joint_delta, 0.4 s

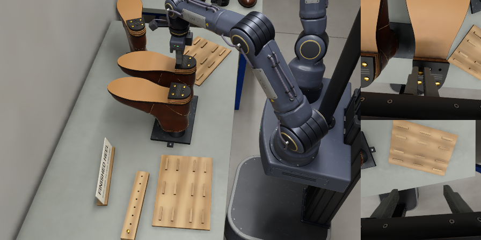R joints 7 13 2 90 -21 75 -1, 441 -324 292, 0 1 -100, 1 -100 -1, 82. L joints -36 46 -7 68 -13 77 42, 508 -27 266, 0 0 -100, 12 -99 0, 9. Torso joints 478. Base. Camera 211 971 1189, 18 -61 -77, -96 -27 -1

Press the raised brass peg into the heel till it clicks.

L503500500505501494499511 B500500500
